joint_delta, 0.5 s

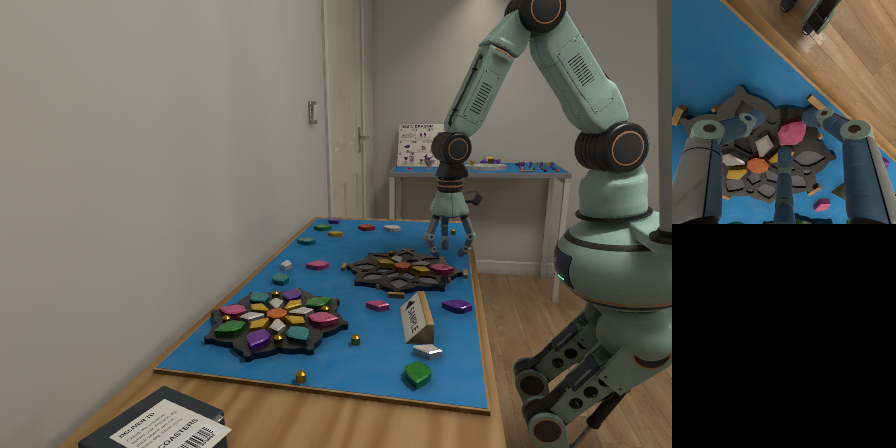R joints -20 21 125 -7 27 -74, 348 135 68, 0 0 -100, -17 99 0, 51, tips 0 -34 147, 28 16 146, -29 18 146. Torso joints 260. Base. Camera 359 1228 433, 24 -94 -26, -97 -24 -3

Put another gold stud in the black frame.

R704464557561475220501t500500500i501500500m500500500 B500500500
